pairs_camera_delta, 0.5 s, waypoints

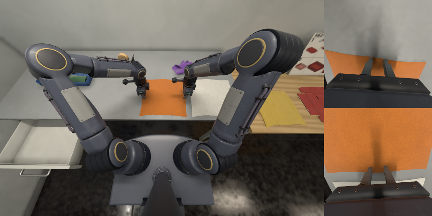R 157 -89 746, 0 45 89, 0 -89 45, 33. L -124 -91 747, 0 45 89, 0 -89 45, 31. Base. Head 0 63. Camera 1488, 0 -45 -89

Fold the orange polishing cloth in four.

R: position x=+0 y=+2 z=+3 rotation rx=-0.1 ry=+0.0 rz=+0.0 grip=-8 | L: position x=+0 y=+2 z=+3 rotation rx=-0.3 ry=+0.0 rz=+0.0 grip=-6 | base forward=+0 left=+0 turn_left=+0.0
